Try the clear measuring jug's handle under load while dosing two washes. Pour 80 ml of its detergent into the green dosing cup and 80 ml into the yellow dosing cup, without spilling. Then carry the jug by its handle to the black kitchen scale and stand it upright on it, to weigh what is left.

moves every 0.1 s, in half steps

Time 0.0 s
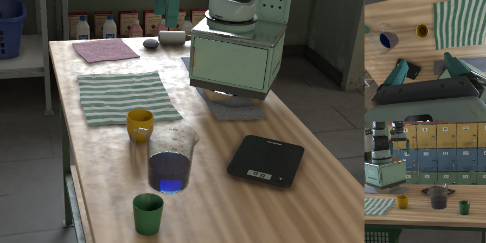C528 R494619615496600499469500595094e535518674

hold
R499502498
R498504497499498503500
R498512492498494505500
R495520487495490507494
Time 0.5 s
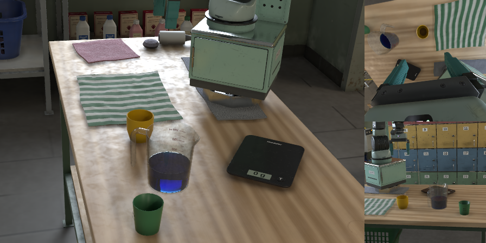C528 R494620614494600498467500594094e535519674

R492532477493484513500
R487544468491478517489
R484550463488476520500
R485554460485474522490
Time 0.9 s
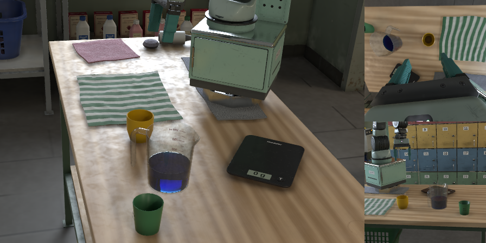C528 R491628609485598491455501590077e532520669

R485554460482474521500
R484554459482474521490
R487550461483476519500
R490542466485480513500
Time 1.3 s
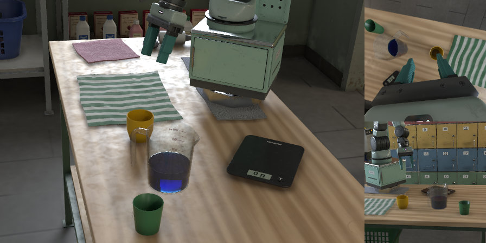C528 R488640600472593475438503579057e529523658

R493536472487482510500
R494540469485480511490
R491546464483478514500e560548395
R487550457479476516489
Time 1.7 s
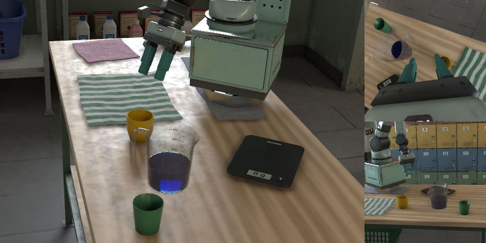C528 R486651592470586459425505566047e538530640

R485550456477474515500
R488552454476472514494
R489552456475474512500
R490554457475476512500
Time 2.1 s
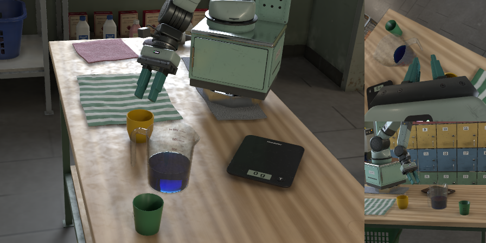C528 R484662582472574439413507548030e540548619

R492552461475476509500
R494544464478478506500
R494534473482484505500
R496524481488490502500
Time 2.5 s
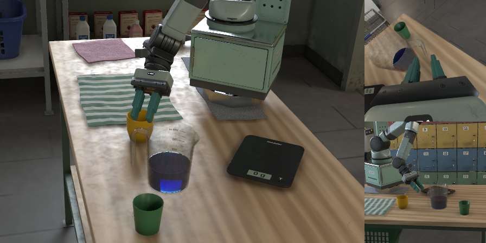C528 R482672574478561424406507533030e534565607

R499512489494494501500
R499506494496496500500
hold
hold
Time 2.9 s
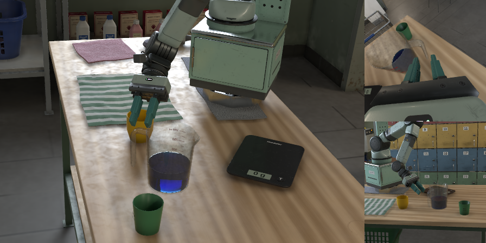C528 R482674573481558421405508530030e531569605

hold
R500502496
R499508489
R496518477
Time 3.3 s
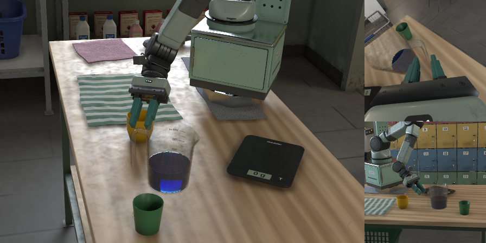C528 R482675571481558421405508529030e531570605

R492526465
R490534457
R488536454
R490532457
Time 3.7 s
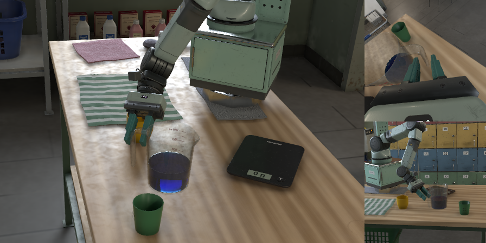C528 R479683562481558421405508529030e531577602

R492524465
R494516478
R497508490
R498502497
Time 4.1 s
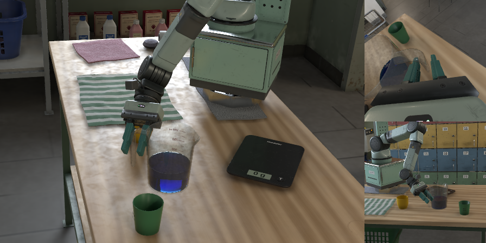C528 R478686557481558421405508530030e530581601

hold
hold
R500500500500498500470
hold
hold
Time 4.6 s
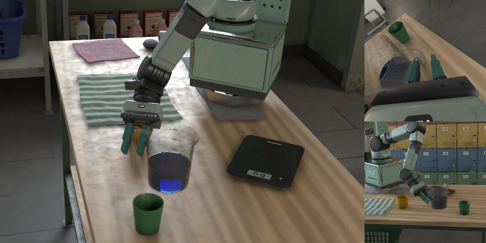C528 R478686557481558421405508529026e530581601

hold
hold
hold
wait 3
R500496500
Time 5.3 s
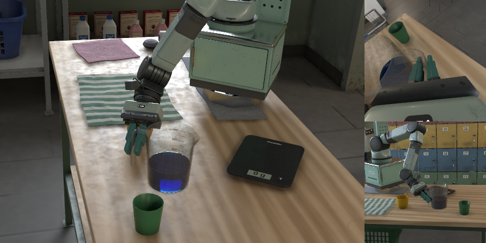C528 R478686557481558421405508529013e530581601

R500488500
R497476499501500502500
R491466491499502503500
R484460484500504504500
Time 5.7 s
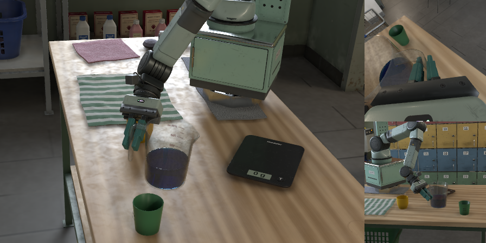C528 R476681556478559422405504530014e532578602

R471458473503506510500
R457458464505508518500
R447460454506510524500
R443462447508512527500
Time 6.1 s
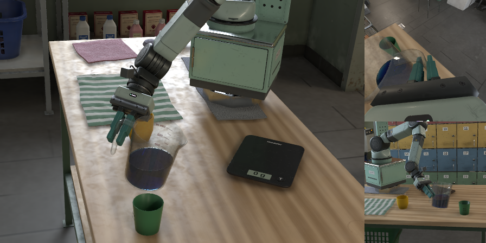C528 R466673548462558428408485536014e538575602

R444464442511512528500
R448466440511512528500
R454470443510512526500
R460472445512510525500
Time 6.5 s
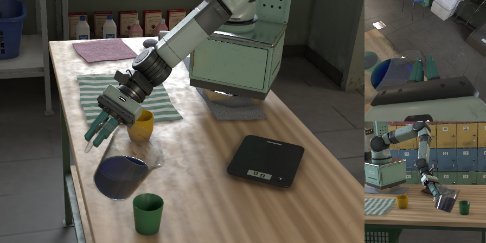C528 R456667536445555437417463541014e546583599

R470480455509508520500
R478486464506506515500
R488492479504504507500
R496496489501502502500
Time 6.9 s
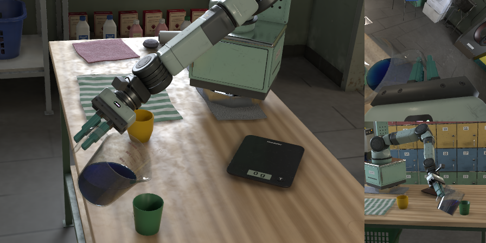C528 R451664529435551444424450542013e548591597

R498498497500500500500
hold
R500496500
hold
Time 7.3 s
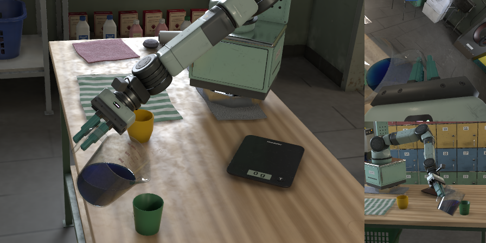C528 R450664528435551444425449541013e548591597

hold
R502496499498500501500
R503494496501500506500
R505492493503500514500
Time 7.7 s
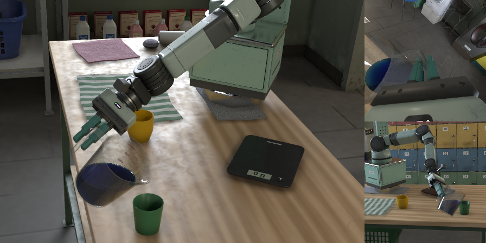C528 R451663527432549445427445541013e550593597

R509486491505500520500
R514480488506500524500
R515472487510498526500
R518470488509498525500
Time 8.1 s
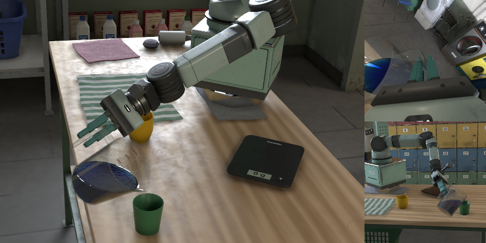C528 R453659525424538448439429536013e560605597

R519470489508500523500
R517472490509500520500
R514476492506500515500
R510484497503500510500
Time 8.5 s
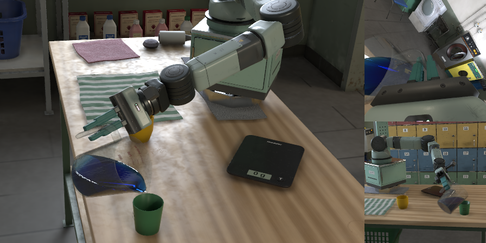C528 R456654523419531450449420531013e567611598

R508490498501500506500
hold
R500496500500500500500
hold
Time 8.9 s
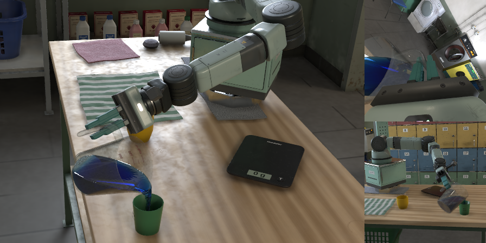C528 R457653522419529450452418530013e568612598

hold
hold
hold
hold
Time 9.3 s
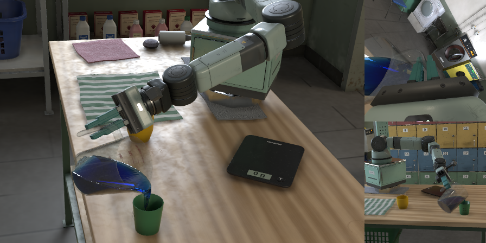C528 R457653522419529450452418530013e568612598

hold
hold
hold
hold
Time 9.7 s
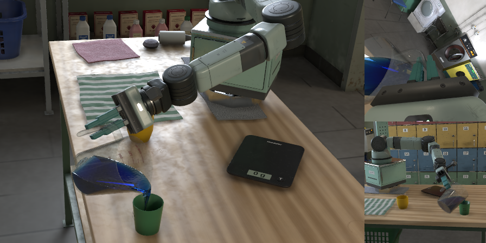C528 R457653523419529450452418530013e568612598

hold
hold
hold
hold
